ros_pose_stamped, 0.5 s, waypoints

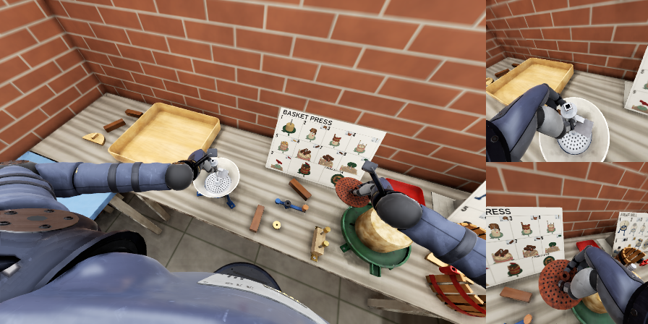R 488 -255 998, 29 30 -91, 72 -69 0, 7, tips 16 32 124, 15 62 125, 7 45 63, -10 43 56, -22 41 51. L 451 240 970, 31 -35 -88, -76 -65 -1, 8, tips 15 -30 124, 15 -62 125, 6 -45 62, -11 -42 56, -22 -41 51. Base. Head 17 55. Camera 120 21 1543, 55 17 -82, 29 -96 0
right_pose: {position: {x: 0.4880, y: -0.2553, z: 0.9980}, orientation: {x: -0.899, y: -0.381, z: -0.198, w: 0.084}}
right_gripper: {position: 0.0067}
right_thumb: {thumb_x: 0.0157, thumb_y: 0.0319, thumb_z: 0.1244}
right_index: {index_x: 0.0153, index_y: 0.0625, index_z: 0.1250}
right_middle: {middle_x: 0.0065, middle_y: 0.0448, middle_z: 0.0629}
right_ring: {ring_x: -0.0097, ring_y: 0.0427, ring_z: 0.0562}
right_little: {little_x: -0.0216, little_y: 0.0414, little_z: 0.0510}
left_pose: {position: {x: 0.4514, y: 0.2397, z: 0.9703}, orientation: {x: 0.880, y: -0.407, z: 0.224, w: 0.098}}
left_gripper: {position: 0.0082}
left_thumb: {thumb_x: 0.0151, thumb_y: -0.0305, thumb_z: 0.1241}
left_index: {index_x: 0.0153, index_y: -0.0620, index_z: 0.1251}
left_middle: {middle_x: 0.0064, middle_y: -0.0453, middle_z: 0.0625}
left_ring: {ring_x: -0.0105, ring_y: -0.0424, ring_z: 0.0558}
left_little: {little_x: -0.0219, little_y: -0.0414, little_z: 0.0510}
base: {forward: 0.0000, left: 0.0000, turn_left: 0.000}
head: {pan: 0.297, tilt: 0.959}

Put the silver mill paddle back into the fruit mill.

right_pose: {position: {x: 0.4877, y: -0.2554, z: 0.9985}, orientation: {x: -0.899, y: -0.382, z: -0.197, w: 0.083}}
right_gripper: {position: 0.0000}
right_thumb: {thumb_x: 0.0167, thumb_y: 0.0429, thumb_z: 0.1214}
right_index: {index_x: 0.0163, index_y: 0.0526, index_z: 0.1225}
right_middle: {middle_x: 0.0065, middle_y: 0.0444, middle_z: 0.0630}
right_ring: {ring_x: -0.0098, ring_y: 0.0430, ring_z: 0.0561}
right_little: {little_x: -0.0211, little_y: 0.0411, little_z: 0.0515}
left_pose: {position: {x: 0.4507, y: 0.2402, z: 0.9227}, orientation: {x: 0.880, y: -0.407, z: 0.224, w: 0.097}}
left_gripper: {position: 0.0000}
left_thumb: {thumb_x: 0.0162, thumb_y: -0.0444, thumb_z: 0.1197}
left_index: {index_x: 0.0175, index_y: -0.0485, index_z: 0.1205}
left_ring: {ring_x: -0.0108, ring_y: -0.0427, ring_z: 0.0555}
left_little: {little_x: -0.0215, little_y: -0.0414, little_z: 0.0509}
